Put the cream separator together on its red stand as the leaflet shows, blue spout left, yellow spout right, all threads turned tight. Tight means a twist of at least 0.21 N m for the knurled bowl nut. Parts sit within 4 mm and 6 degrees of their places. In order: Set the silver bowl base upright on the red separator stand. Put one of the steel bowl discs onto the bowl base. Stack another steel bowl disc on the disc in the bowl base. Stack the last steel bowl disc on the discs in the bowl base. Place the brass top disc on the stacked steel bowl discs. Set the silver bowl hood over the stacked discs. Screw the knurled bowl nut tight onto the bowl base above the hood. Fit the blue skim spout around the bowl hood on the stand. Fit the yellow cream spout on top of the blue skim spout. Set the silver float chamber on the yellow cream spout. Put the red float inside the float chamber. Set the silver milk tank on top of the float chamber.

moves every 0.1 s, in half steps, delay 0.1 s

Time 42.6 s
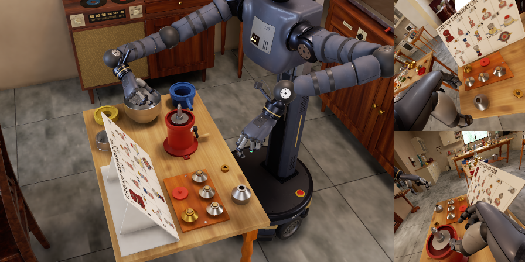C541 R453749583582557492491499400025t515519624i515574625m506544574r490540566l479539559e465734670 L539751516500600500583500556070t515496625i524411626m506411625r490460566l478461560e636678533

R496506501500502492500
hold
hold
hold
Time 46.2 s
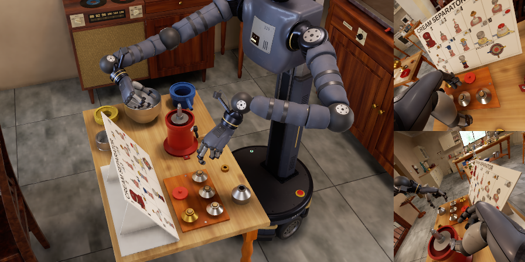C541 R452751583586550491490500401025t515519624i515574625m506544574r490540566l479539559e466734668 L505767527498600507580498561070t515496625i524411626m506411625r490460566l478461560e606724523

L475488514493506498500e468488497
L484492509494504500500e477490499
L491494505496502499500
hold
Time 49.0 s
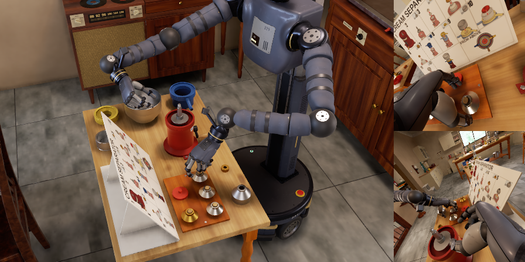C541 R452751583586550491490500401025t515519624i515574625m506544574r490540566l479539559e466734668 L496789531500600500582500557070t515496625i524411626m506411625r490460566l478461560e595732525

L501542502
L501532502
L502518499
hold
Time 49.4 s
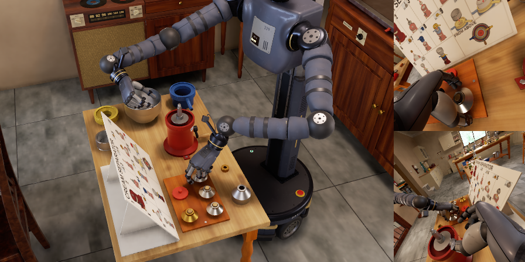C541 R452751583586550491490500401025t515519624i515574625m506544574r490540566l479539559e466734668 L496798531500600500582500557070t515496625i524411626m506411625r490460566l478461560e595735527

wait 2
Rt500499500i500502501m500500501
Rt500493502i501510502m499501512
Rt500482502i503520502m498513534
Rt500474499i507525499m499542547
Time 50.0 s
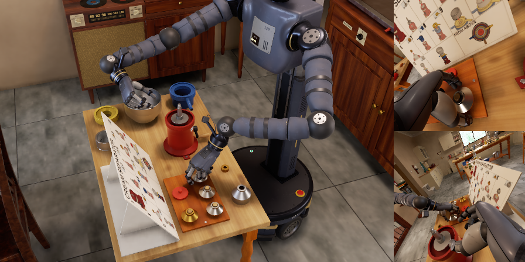C541 R452751583586550491490500401032t515515625i515581627m506543581r490540566l479539559e466734668 L496798531500600500582500557070t515496625i524411626m506411625r490460566l478461560e595735527

Rt500476497i506519497m499555537
Ri506511497m502548517
Rm502527502
hold
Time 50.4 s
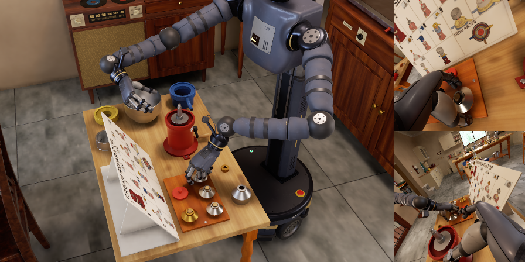C541 R452751583586550491490500401096t515489623i522601626m505600626r490540566l479539559e466734668 L496798531500600500582500557070t515496625i524411626m506411625r490460566l478461560e595735527

hold
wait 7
Rt500508501i500497500m500494500 Lt500496500i500504500m500506500
Ri500497500 Lt500490500i500511500m500512500
Rt500506501i500498499m500494500 Lt500489500
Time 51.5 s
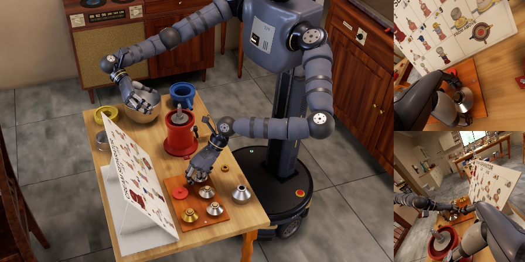C541 R452751583586550491490500401096t515489623i523601626m506605625r490540566l479539559e466734668 L496798531500600500582500557069t515495625i524411626m506412625r490460566l478461560e595735527

Li500504500m500505500
Lt500502500
Lt500498499i500502499m500502499r500500499l501500499
Lt500493499i499505499m500505499r500500497l501500497
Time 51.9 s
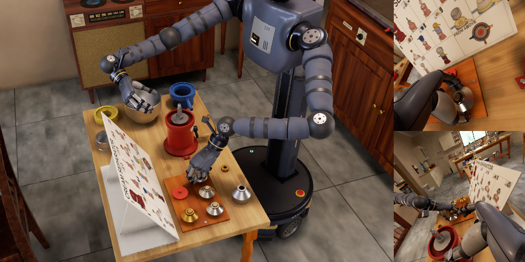C541 R452751583586550491490500401088t515495624i523598625m506599625r490540566l479539559e466734668 L496798531500600500582500557053t515488625i524419626m506420626r490460566l478461560e595735527

hold
Lt500490499i499506500m500506499r500500497l501500497
Li500506500r500500497l501500497
hold
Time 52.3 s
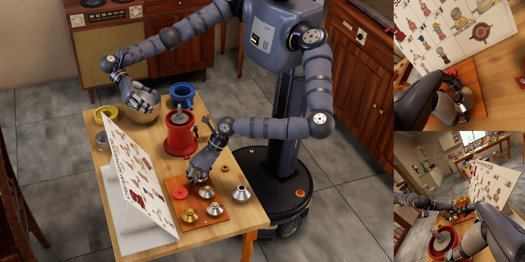C541 R452751583586550491490500401089t515495624i523599625m506599625r490540566l479539559e466734668 L496798531500600500582500557051t515488624i523421625m506422625r490460563l479461557e595735527

Lr500500497l500500498
Lr500500497l500500498
hold
L500496500r500499497l500499498
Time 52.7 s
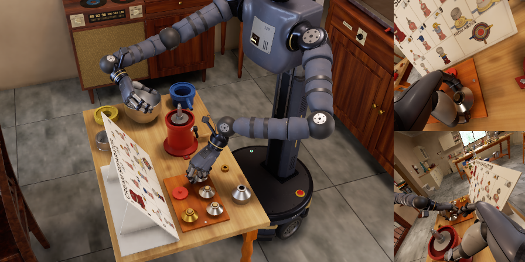C541 R452751583586550491490500401089t515495624i523599625m506599625r490540566l479539559e466734668 L496798531500600500582500557051t515488624i524422625m506422625r491460559l479461554e595735527

L500486500
L500474500
L500464500t501490499r499499499l500499499
L499456504
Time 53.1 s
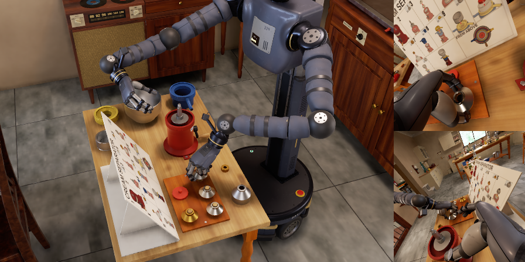C541 R452751583586550491490500401089t515495624i523599625m506599625r490540566l479539559e466734668 L496794531500600500582500557051t515488624i524422625m506422625r491459557l479460552e595734526

L493448519502500501500
L487438533505500503500r500499499l500499499
L481426554507500504500
L475418568507500504500e464480498
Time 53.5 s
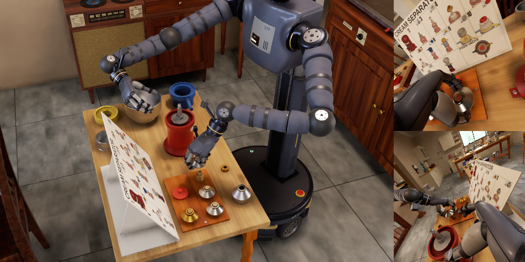C541 R452751582586550491490500401089t515495624i523599625m506599625r490540566l479539559e466734668 L494781536498600502582500557051t515487624i524421625m506422625r490458556l478459551e594731525

L473420575506500505500e451480503
L470422578507500504500e447482504
L470426580507502504500e442480507
L471428582507502504500
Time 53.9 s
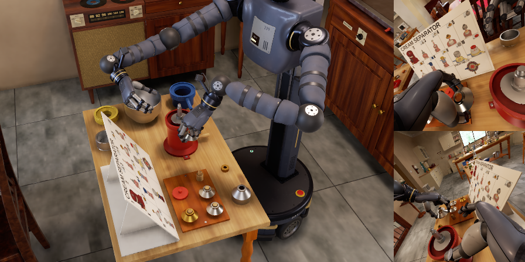C541 R452751583586550491490500401089t515495624i523599625m506599625r490540566l479539559e466734667 L488764553495600508582500557051t515487624i524421625m506422625r490458556l478458551e584727525

L469430585508500506500
L469436583508500506500
L470450580506500505500
L475470568505500503500
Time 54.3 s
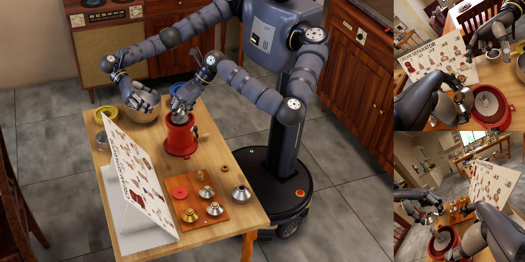C541 R452751583586550491490500401089t515495624i523599625m506599625r490540566l479539559e466734667 L481749572491599513583500556051t515487624i524421625m506422625r490458556l478458551e569723529

L484494543
L493510519502500501500
L500510506
hold
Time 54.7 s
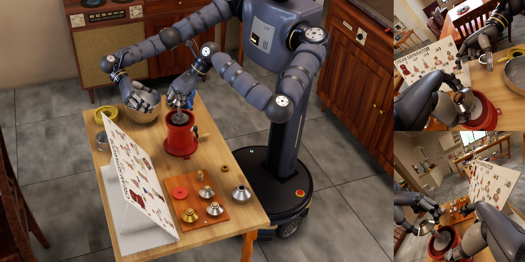C541 R452751583586550491490500401089t515495624i523599625m506599625r490540566l479539559e466734667 L478748580489598516582500557051t515487624i524421625m506422625r490458556l478458551e561723534

L500500500
hold
hold
hold
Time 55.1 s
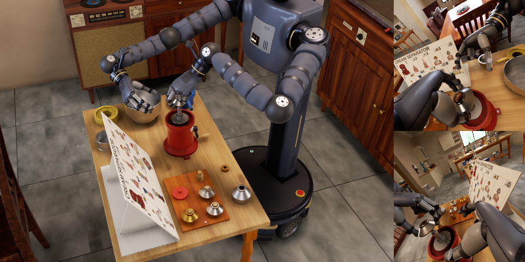C541 R452751583586550491490500401089t515495624i523599625m506599625r490540566l479539559e466734667 L478748580489598516582500557051t515487624i524421625m506422625r490458556l478458551e561724534

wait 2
L501520498501500498500
L503540495503500495500
L503544495503500497500e512516498
L502538499e508512500
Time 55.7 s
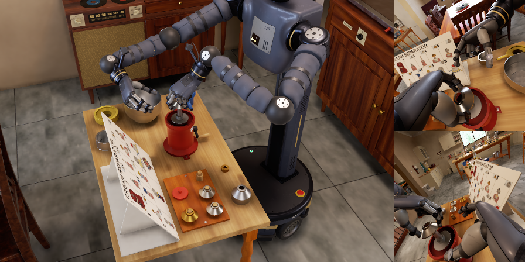C541 R452751583586550491490500401089t515495624i523599625m506599625r490540566l479539559e466734668 L478752580491598517583498556051t515487624i524421625m506422625r490458556l478458551e562726534

L501526502
L501514502
L499508502
L497506505498500499500
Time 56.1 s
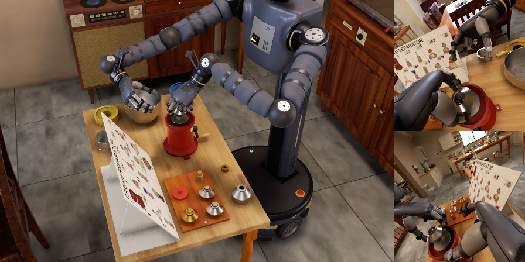C541 R452751583586550491490500401089t515495624i523599625m506599625r490540566l479539559e466734668 L478759580492598517582497557051t515487624i524421625m506422625r490458556l478458551e564728534

L497506505492500494500
L499510502484500490500
L500526500479500487500
L500538500479500486500
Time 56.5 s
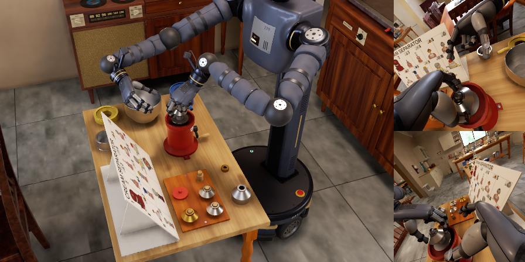C541 R452751583586550491490500401089t515495624i523599625m506599625r490540566l479539559e466734668 L478760580496599511582497557051t515487624i524421625m506422625r490458556l478458551e560728535

L500530500487500491500
L500514500
L502506499
hold
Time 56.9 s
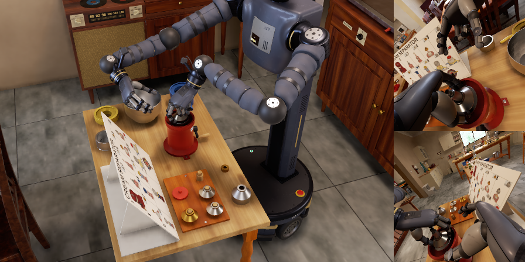C541 R452751583586550491490500401089t515495624i523599625m506599625r490540566l479539559e466734668 L478766580502600501582498557051t515487624i524421625m506423625r490458556l478458551e557728538

hold
hold
Lt500495500i500503500m500502500
Lt501500500i500499500m500500501
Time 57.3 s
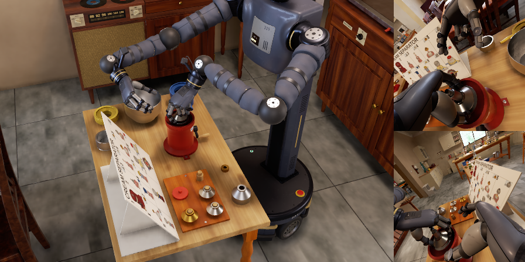C541 R452751583586550491490500401089t515495624i523599625m506599625r490540566l479539559e466734668 L478767580502600501582498557051t515487624i524421625m506423625r490458556l478458551e557728538

Lt500502500i500498500m500498500
Lt500503500i500497500m500497500
Lt500504500i500496500m500496500
Lt500507500i500492500m500490500r500501502l500501501
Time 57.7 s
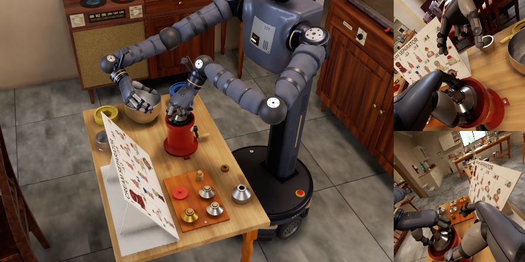C541 R452751583586550491490500401089t515495624i523599625m506599625r490540566l479539559e466734668 L478767580502600501582498557054t516489624i524419626m506421625r490458556l478458551e557728538

Li500493500m500487500r500503503l501503503
Lm500491500r500501506l501502505
Lt499501500m500497500r500501504
Lm500501500r500500503l500500502
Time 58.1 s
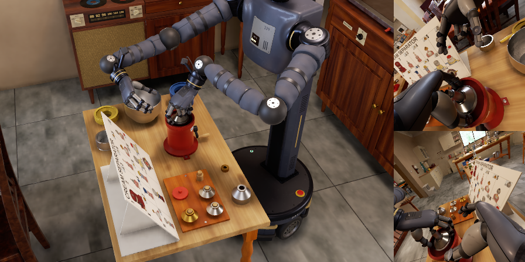C541 R452751583586550491490500401089t515495624i523599625m506599625r490540566l479539559e466734667 L478767580502600501582498557070t516496624i524412626m506410625r490460559l479461554e557728538

Lr500500502l500500503
Lr500500502
L500492500r500500502l500500503
L500480500r500500502
L507474481r500500502
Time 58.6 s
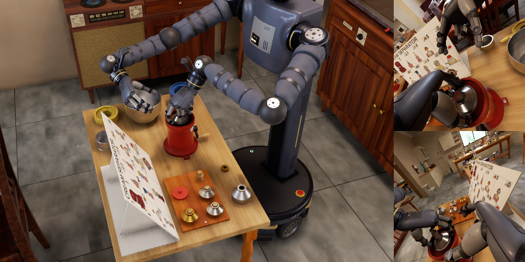C541 R452751583586550491490500401089t515495624i523599625m506599625r490540566l479539559e466734668 L478766580502600502582497557070t515496624i524411626m506410625r490460564l478461558e557728538

L519480446r500500502e541482469
L531498415e566484457
L538516398
L541530393
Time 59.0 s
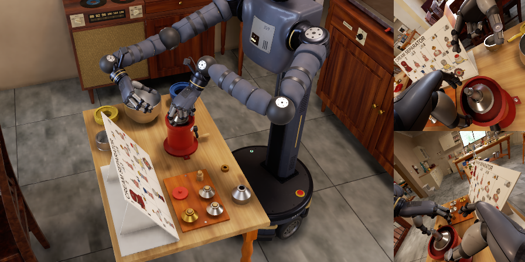C541 R452751583586550491490500401089t515495624i523599625m506599625r490540566l479539559e466734668 L481762572502600501582498557070t515496624i524411626m506410625r490460566l478461559e565725532

L539536394499500502500
L537540397
L537542397
L537544397e571494487
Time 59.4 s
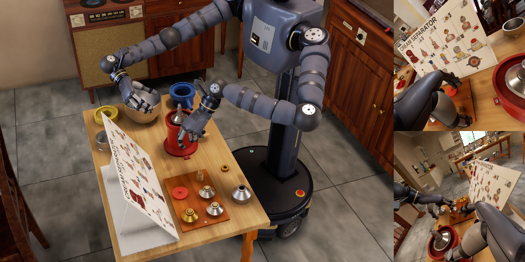C541 R452751583586550491490500401089t515495624i523599625m506599625r490540566l479539559e466734668 L490771545501600501582499557070t515496624i524411626m506410625r490460566l478461559e585726525

L537544397e564492491
L535542402499500502500e555498496
L532540413e541498498
L525534432
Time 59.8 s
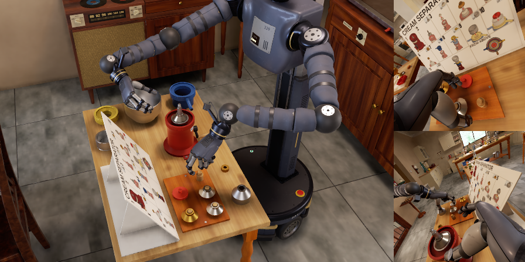C541 R452751582586550491490500401089t515495624i523599625m506599625r490540566l479539559e466734668 L499780523500600501582499557070t515496624i524411626m506410625r490460566l478461559e599726523

L516522455498500501500
L509510476
L503502491
hold
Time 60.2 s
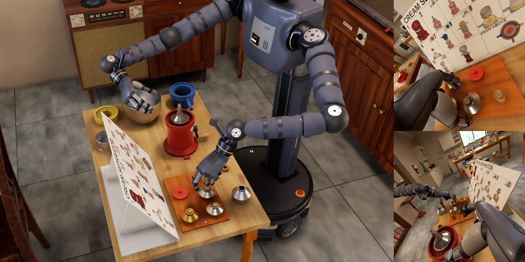C541 R452751582586550491490500401089t515495624i523599625m506599625r490540566l479539559e466734668 L503786511500600500582500557070t515496624i524411626m506410625r490460566l478461559e603725523

hold
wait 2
L499500502
hold
L501500502
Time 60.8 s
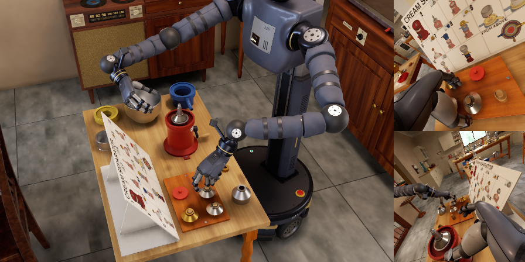C541 R452751583586550491490500401089t515495624i523599625m506599625r490540566l479539559e466734667 L503786511500600500582500557070t515496624i524411626m506410625r490460566l478461559e603726523

hold
hold
L500512500
L500526500
